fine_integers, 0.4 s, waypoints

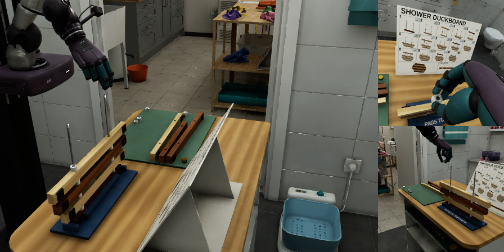R 477 -209 308, 13 20 -97, 83 -56 0, 9, tips 15 35 124, 24 59 125, 6 59 125, -10 43 56, -22 42 51. Base. Camera 1011 -1160 689, -26 86 -44, 96 28 0
47663,-20868,30776,-26548,-14143,-3166,875,1467,3525,12393,2418,5935,12504,574,5866,12550,-1007,4321,5584,-2205,4192,5097,0,0,0

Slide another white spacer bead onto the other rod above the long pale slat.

48563,-26308,31614,-26571,-14011,-3335,0,1538,4344,12164,2334,5533,12374,569,5452,12393,-1019,4346,5572,-2168,4193,5088,-3,11,0
